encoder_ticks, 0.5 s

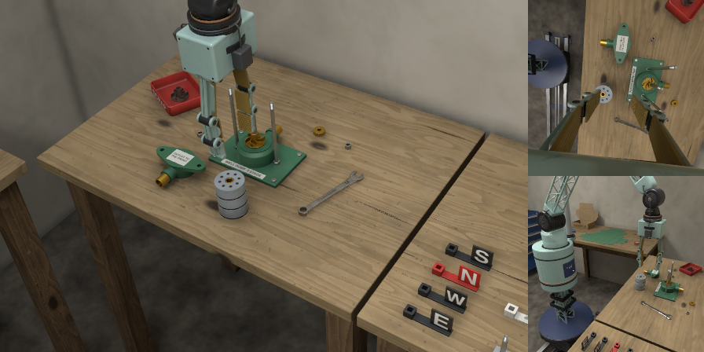R joints 2 33 109 0 37 88, 748 -28 163, 2 0 -100, 100 -1 2, 78. Torso joints 145. Camera -50 -753 997, 58 48 -66, 58 -81 -8
2075,2420,3293,2054,2468,3046,78,145

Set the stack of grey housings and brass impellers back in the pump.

2087,2434,3357,2050,2401,3036,82,145
